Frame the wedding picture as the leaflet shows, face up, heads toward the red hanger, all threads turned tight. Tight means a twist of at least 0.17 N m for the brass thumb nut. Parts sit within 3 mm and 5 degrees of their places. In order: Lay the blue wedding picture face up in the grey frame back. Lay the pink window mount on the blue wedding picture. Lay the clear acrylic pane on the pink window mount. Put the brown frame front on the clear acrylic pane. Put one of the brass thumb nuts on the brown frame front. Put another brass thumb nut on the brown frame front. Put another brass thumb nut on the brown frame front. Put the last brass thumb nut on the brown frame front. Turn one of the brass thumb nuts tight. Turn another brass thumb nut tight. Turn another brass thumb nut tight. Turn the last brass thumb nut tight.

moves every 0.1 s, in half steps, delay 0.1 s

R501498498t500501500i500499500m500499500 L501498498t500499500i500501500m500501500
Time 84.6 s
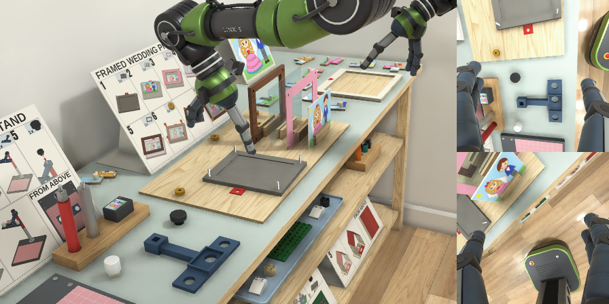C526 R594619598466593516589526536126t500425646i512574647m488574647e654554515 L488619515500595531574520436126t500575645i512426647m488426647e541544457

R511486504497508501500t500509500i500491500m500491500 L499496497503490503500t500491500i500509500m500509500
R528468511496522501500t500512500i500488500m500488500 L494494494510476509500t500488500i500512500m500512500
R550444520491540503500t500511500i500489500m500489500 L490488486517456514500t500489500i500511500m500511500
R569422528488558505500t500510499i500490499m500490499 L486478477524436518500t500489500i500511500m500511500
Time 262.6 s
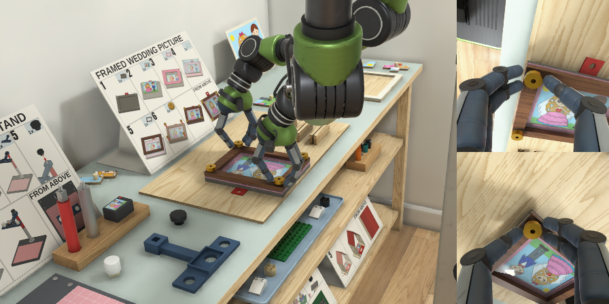C526 R495661593501600501587499550027t500478645i512522647m488521646e570574547 L517661540501600501402501518026t500522645i512479646m488480647e531575456

R501496498497352501500t500499500 L501498498497352501500t500501501m500498500
R501496496498352499500 L501498496497352501500
R503496497499352497500 L501496496496352499500m500499500
R504496495499350497500 L501496496498350499500
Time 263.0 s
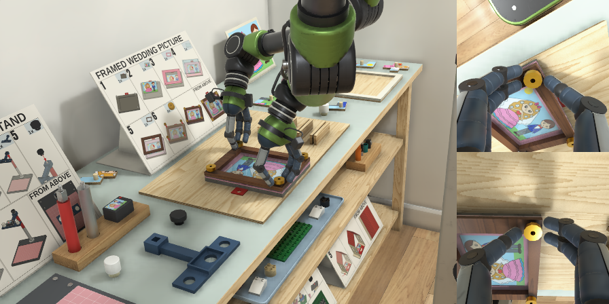C526 R495661594499600501520499598028t500477645i512522647m488522646e558569557 L517661540500600501421501438028t500523645i512478646m488478647e530570471

R503496497499350497500 L501496496496350499500
R503496497499350497500 L502496494496350499500
R503496497501352496500 L503496497499352497500
R505498497501352496500 L503498497499352497500
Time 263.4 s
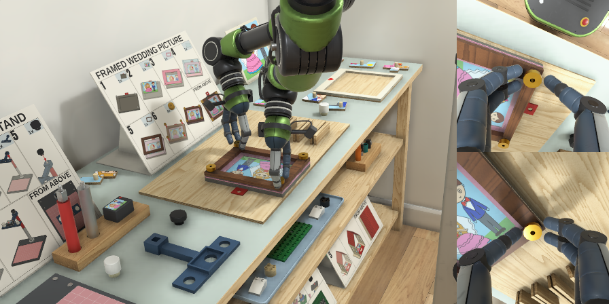C526 R495661594498600500448499586028t500477645i512522647m488522646e549564562 L517661540499600501485500401028t500523646i512478646m488478647e527567479

R505498497501352496500 L503498497499352497500
R503496499501350498500 L503498497499350497500
R503496499503350499500 L503498497501350498500
R503496499503350499500 L503498499501350498500
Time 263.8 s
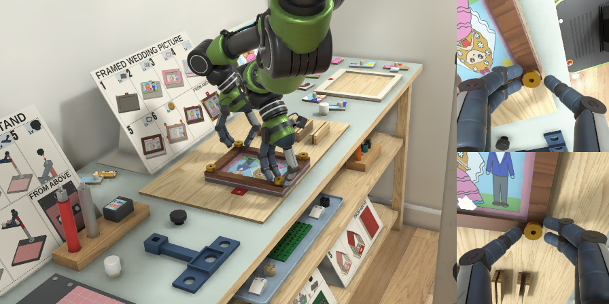C526 R496661594499600499400499507028t500477645i512522647m488522646e544564557 L518661540498600500572501430028t500523646i512478646m488478647e522568476

R503498499504352499500 L503498499503352499500
R502498501504352499500 L502498501503352499500
R500498500504350501500 L502498501503352499500
R500498500502350501500 L502498501503350499500
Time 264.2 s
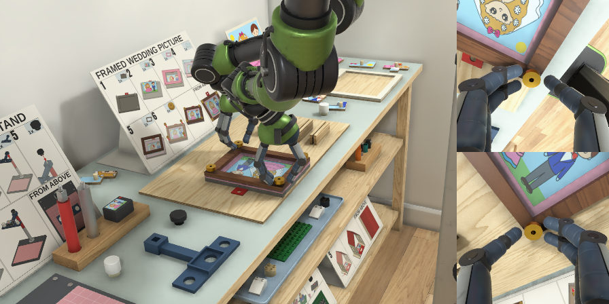C526 R496661594500600499428499430028t500477645i512522647m488522646e555570547 L518661540499600499600502507028t500523646i512478646m488478647e523573462

R500498500502350501500 L500498500503350499500
R500498500504350501500 L500498500504350499500
R500498500503354503500 L500498500504354501500
R500498500503368503500 L500500500504368501500
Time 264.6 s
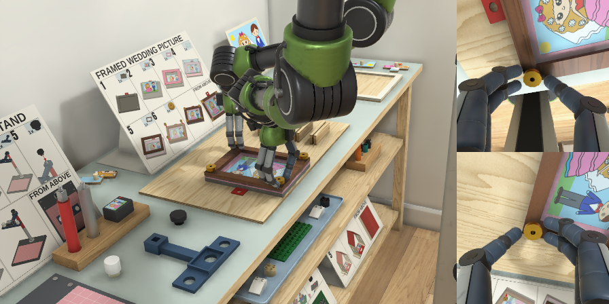C526 R496661594501600498495498400028t500477645i512522647m488522646e565574542 L518661540500600498568502573028t500523646i512478646m488478647e526575451

R500500500503384505500 L500500500504384501500
R497500501503402505500 L499502502504402501500
R497500501503434505500 L501500504504434501500
L501500503504466501500
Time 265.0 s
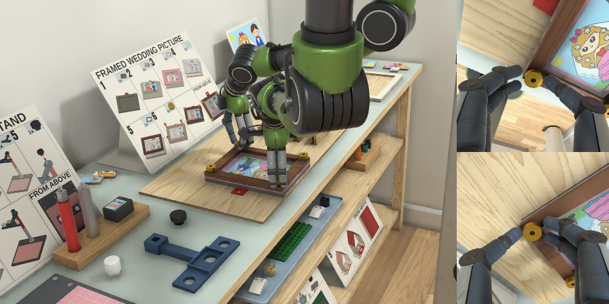C526 R495661594501600500560499420028t500477645i512522647m488522646e575576538 L517661540501600499505501600028t500523646i512478646m488478647e529576443

hold
hold
hold
Ri500499500 Lt500499500i500501500m500501500
Rt500504500i500495500m500496500 Lt500495500i500505500m500505500
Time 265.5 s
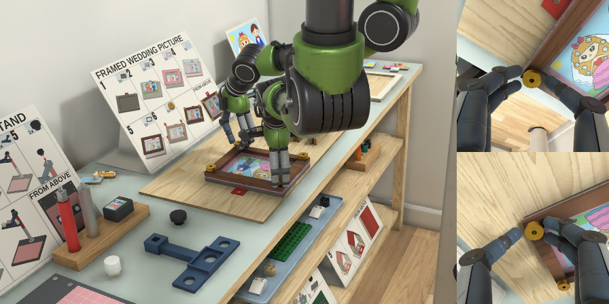C526 R495661594500600500564500423028t500477645i512522647m488522646e576576538 L517661541500600500500500600028t500523646i512478646m488478647e529577442

R501496498500502500500 L501498498500502500500
R501496498500506500500t500504500i500495500m500496500 L501498498500506500500t500495500i500505500m500505500
R501498498500512500500t500504500i500496500m500496500 L501498498500512500500t500499500i500501500m500501500
R501498498500528500500t500502500i500497499m500499500 L501498498499528502500t500495498i500503499m500504499
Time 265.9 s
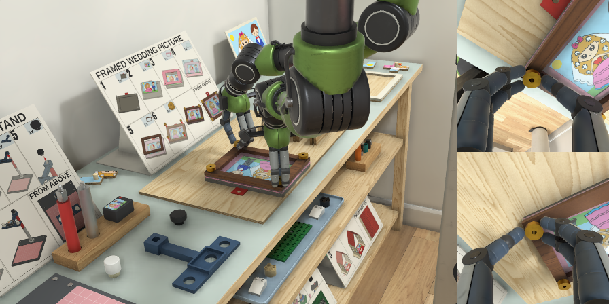C526 R495661594500600500562500422020t500481645i512518647m488518646e576576538 L517661541500600500503500600019t500519646i512482647m488483647e529577442

R501498498500550500500t500505498i500495498m500497499 L501500498500550500500t500491497i500506498m500506498
R503498499500576500500t500505498m500497499 L503500497500576500500t500489496i500508497m500508497
R503500499500598500500t500504498i500497499m500498499 L503498497500598500500m500506498
R503498499500616500500t500504498i500496499m500498499 L503498497502616501500t500490496i500507498m500507498
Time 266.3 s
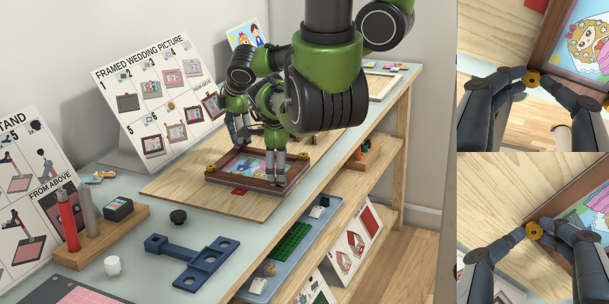C526 R495661594500600499530499405017t500482645i512516646m488517646e573576539 L518661540499600499538501592016t500517645i512484646m488485646e528576445

R501498498500632500500t500505498m500497499 L503498499503632499500
R501498498501642498500t500506498i500495498m500496499 L503498499501642498500
R501498498501646498500t500507498i500494498m500495499 L503498499501648498500
R501498498501648498500t500509497m500495498 L501498498501648498500
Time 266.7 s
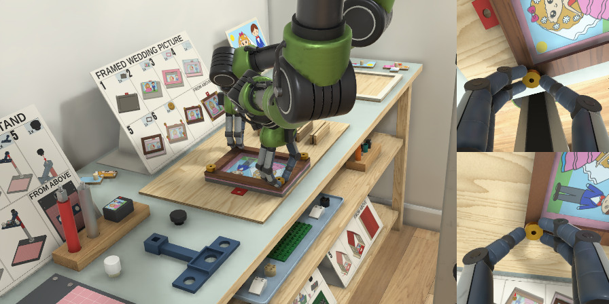C526 R496661594499600499455499411016t500482644i512516646m488516646e561573544 L518661540498600500592501539015t500517644i512484646m488484646e525575456

R501498498499648497500 L501498498499648497500
R501496498499650497500i500494498 L501498498498648499500
R501496496497650497500m500496499 L501498498498650499500
R499496496497650497500 L501498498498650499500
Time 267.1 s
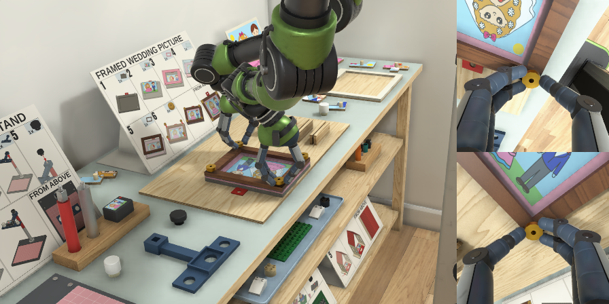C526 R496661594499600501403499475016t500482644i512515646m488515645e548566553 L518661540499600501590501457015t500517644i512484646m488484646e522570470

R499496496496648499500 L501498498498650499500
R499496496498648499500 L501498498497648501500
R499498496498648499500 L501498498499648502500
R499496496498650499500 L501498498499650502500
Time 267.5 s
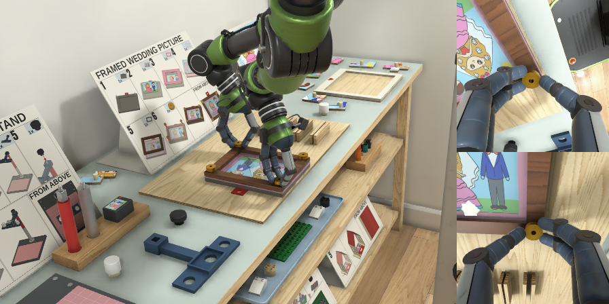C526 R496661593500600501417499556016t500482644i512515646m488515646e543562561 L518661540501600501527501404015t500517644i512484646m488484646e524566480

R499496497497650501500 L498498499499650502500
R497498497497650503500 L498498499499650504500
R497498497497650503500 L498498499501650504500
R497498497497650503500 L500498500501650504500
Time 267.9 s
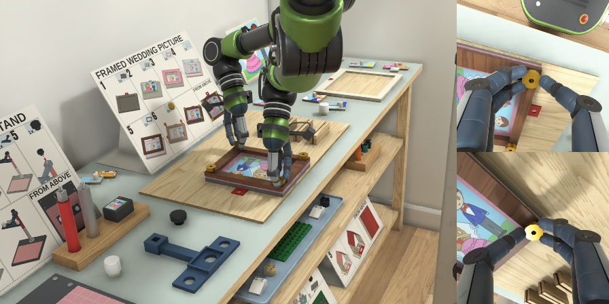C526 R495661593501600501476499597016t500482644i512515646m488515646e549564562 L517661540501600500455501411015t500517644i512484646m488484646e528567479

R496496499499650504500 L500500500501650503500
R496498499499650502500 L500500500501650503500
R498498499499650502500 L500500500503652503500
R498498499499650502500 L500498500503652503500
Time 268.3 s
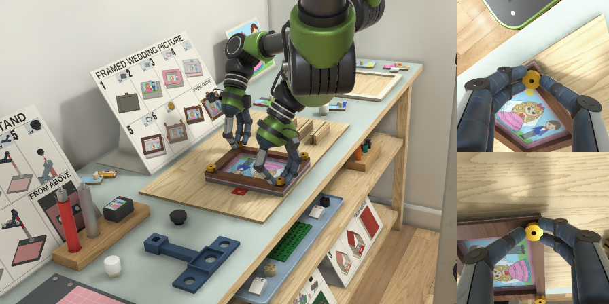C526 R495661593501600500566499575016t500483644i512515646m488516646e564572552 L517661540502600499401501485015t500517645i512484646m488484646e531573463

R498498499501648503500 L501500498503652503500
R498498499501640503500m500494498 L501500498503644503500
R500498500501628503500 L501498498506630502500
R501498498501616503500 L501498498506616502500
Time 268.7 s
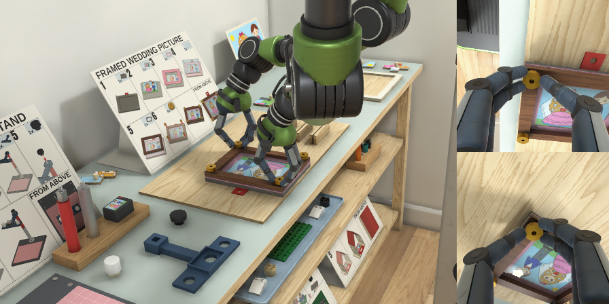C526 R495661594502600499600498503016t500483644i512515646m488516646e574575542 L517661541501600498421502562015t500517645i512485646m488484646e530576449

R499498497501586503500 L500498500506586502500
Rt500505499i500497500m500496499 L498498499506550502500
R498498499501520503500i500496499 L498498499504522501500
Rt500505498i500494498m500495498
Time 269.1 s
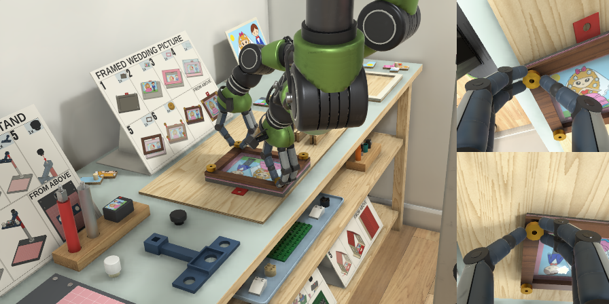C526 R495661594500600499594500466016t500483645i512517647m488517646e576576539 L517661540500600499449500586015t500517645i512485646m488485646e530576444

Rt500505498i500494498 L500498500
R499498497t500506498m500494498
Rt500507498i500493498m500493498
Ri500492497m500492497
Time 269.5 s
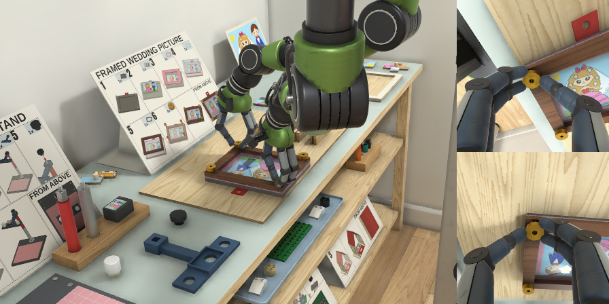C526 R495661594500600500594500466016t500484644i512516647m488517646e576576539 L517661541500600500450500587015t500517645i512485646m488485646e530576444

Rt500505498i500495498m500495498 Lt500494498i500504498m500505498
R501498498500496500500t500501500i500499500m500499500 L501498498500496500500t500499500i500501500m500501500
R503496497500486500500t500499500i500501500m500501500 L503498497500486500500t500501500i500499500m500499500
R503494497500468500500t500497500i500502500m500503500 L501496496500468500500t500503500i500498500m500498500
R503494497500444500500t500496500i500504500m500504500 L501496496500444500500t500503500i500497500m500497500
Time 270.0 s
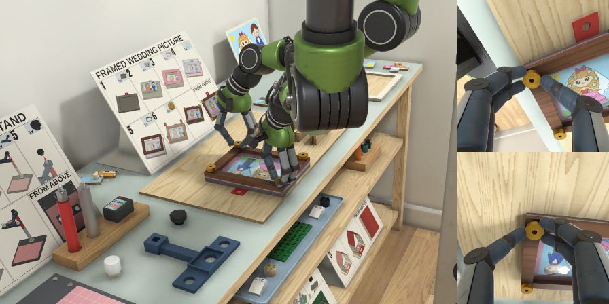C526 R495661594500600500596500472019t500481645i512518647m488518646e576576539 L517661540500600500444500583019t500520645i512483646m488483647e530576445

R501496496500414500500 L501496498500414500500t500503500i500496500m500496500
R501498496500390500500m500502500 L501496498500390500500
R501498498499372502500t500499500i500502500m500501500 L501498498499372502500
R498496499499360504500t500498500m500501500 L500496500499362502500i500498500m500498500
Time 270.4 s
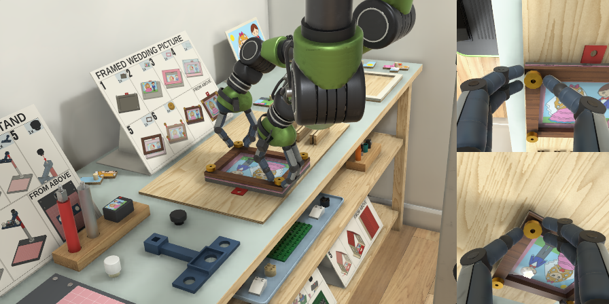C526 R495661593501600500596499527025t500479645i512521647m488521646e572575544 L517661540501600500409501541026t500522645i512480646m488479647e530576452

R499496497499354504500 L500498500499354502500m500498500
R501496498499352502500i500501500 L501496498499352502500t500501500
R501496496498352499500 L501498496497352501500i500499500
R503496497499350497500t500499501 L502496494497352501500
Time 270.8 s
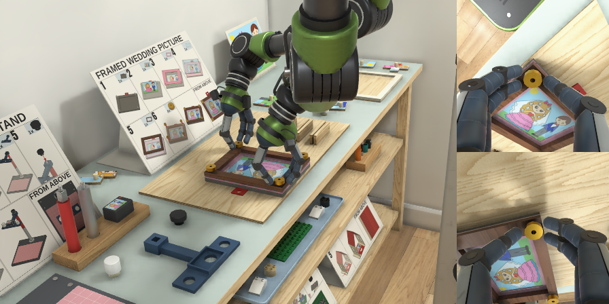C526 R495661593499600501545500589028t500477645i512522647m488522646e562571554 L517661540500600501408501460028t500523645i512478646m488478647e531572467

R503496497499350497500 L501496496498352499500
R503496497499350497500 L501496496498350499500
R503496497499352497500 L501498496499350497500
R503496497501352498500 L503498497499350497500
